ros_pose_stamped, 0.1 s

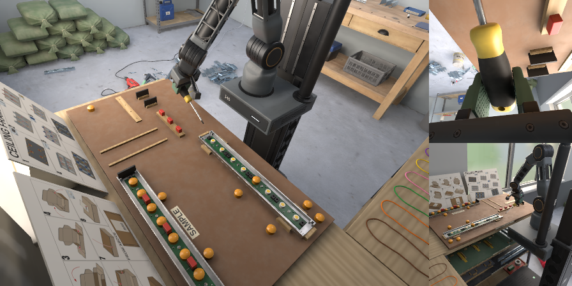R 374 -126 128, -1 -43 -90, 100 0 -1, 33. Base. Camera 850 581 680, -50 -50 -71, -77 64 9
pose: {position: {x: 0.3738, y: -0.1260, z: 0.1278}, orientation: {x: 0.691, y: 0.690, z: -0.157, w: 0.152}}
gripper: {position: 0.0331}
base: {forward: 0.0000, left: 0.0000, turn_left: 0.000}

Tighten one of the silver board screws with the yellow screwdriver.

pose: {position: {x: 0.3795, y: -0.0934, z: 0.1281}, orientation: {x: 0.681, y: 0.679, z: -0.196, w: 0.194}}
gripper: {position: 0.0304}
